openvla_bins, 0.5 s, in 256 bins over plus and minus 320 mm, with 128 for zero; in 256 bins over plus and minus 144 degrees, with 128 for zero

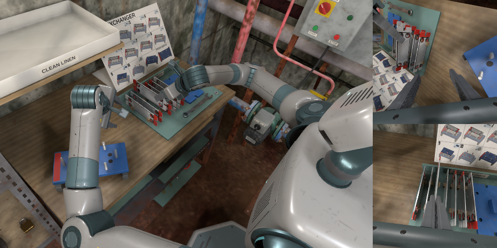R -116 -112 1054, -60 18 78, 61 -52 59, 2. L -259 -37 920, 1 12 99, -20 97 -11, 76. Base. Camera 848, 11 -65 -75

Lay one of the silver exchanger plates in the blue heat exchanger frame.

114 137 118 110 113 124 1 130 123 133 128 128 128 152 128 128 128
